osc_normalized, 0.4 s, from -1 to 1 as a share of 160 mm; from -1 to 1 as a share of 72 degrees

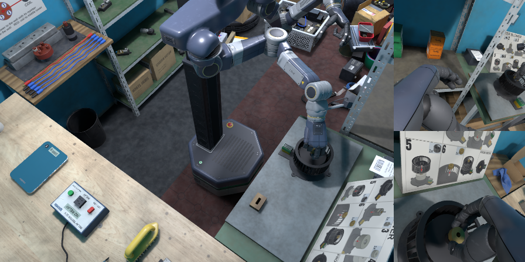R 564 -205 1026, 0 0 -100, 54 -84 0, 21, tips 15 29 124, 24 64 125, 7 66 125, -10 42 56, -22 42 51. L 403 248 1156, -3 -82 -57, -100 2 1, 80, tips 15 1 125, 24 -94 125, 6 -94 125, -10 -40 66, -21 -39 59. Base. Camera 635 -886 2060, -40 41 -82, 80 59 -10

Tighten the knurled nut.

[0.002, 0.001, -0.004, -0.002, 0.003, -0.537, 0.88, 0.000, 0.000, 0.000, 0.000, 0.000, 0.000, 0.000, 0.000, 0.000, 0.000, 0.000, 0.000, 0.000, 0.000, 0.000, 0.000, 0.000, 0.000, 0.000, 0.000, 0.000, -0.67, 0.000, 0.000, 0.000, 0.000, 0.000, 0.000, 0.000, 0.000, 0.000, 0.000, 0.000, 0.000, 0.000, 0.000, 0.000, 0.000, 0.000, 0.000]
